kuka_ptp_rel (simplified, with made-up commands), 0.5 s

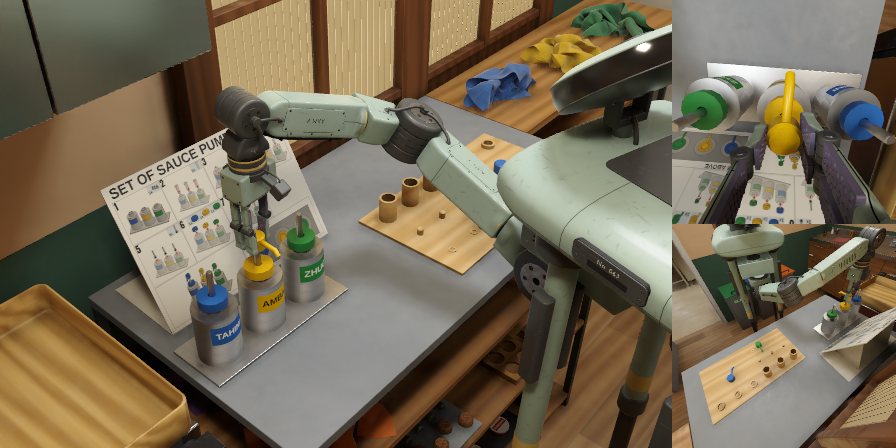R joints -9 111 -71 80 -71 111 -105, 544 417 204, -1 1 -100, -36 93 1, 32. Torso joints 609. Base. Camera -474 836 1042, 69 -40 -60, -51 -86 -3

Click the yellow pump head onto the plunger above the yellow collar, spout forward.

PTP_REL {A1 -0.04, A2 0.24, A3 0.25, A4 -0.10, A5 0.22, A6 0.20, A7 0.11}
GRIP(45.9)
